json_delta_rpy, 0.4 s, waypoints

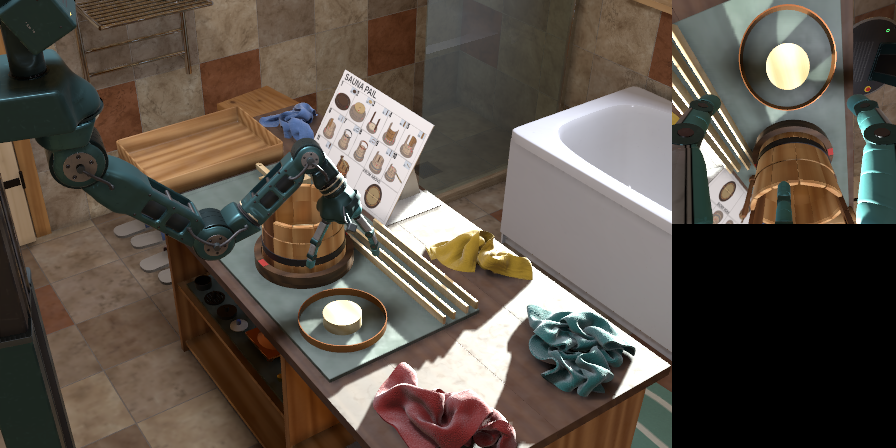R 598 24 1029, -1 10 -100, -86 50 5, 148, tips 0 -87 151, 75 43 151, -75 43 151. Base. Camera 135 -1516 2184, 24 79 -56, 96 -29 -1

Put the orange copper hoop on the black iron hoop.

{"arm": {"position": {"x": -8.5, "y": -56.6, "z": -104.1}, "rotation": {"roll": -4.9, "pitch": -0.3, "yaw": -3.7}, "thumb": {"thumb_x": 0.0, "thumb_y": 0.4, "thumb_z": 0.0}, "index": {"index_x": -0.2, "index_y": 0.0, "index_z": 0.3}, "middle": {"middle_x": 0.1, "middle_y": -0.1, "middle_z": -0.2}}, "base": {"forward": 0.1, "left": 0.0, "turn_left": 0.0}}
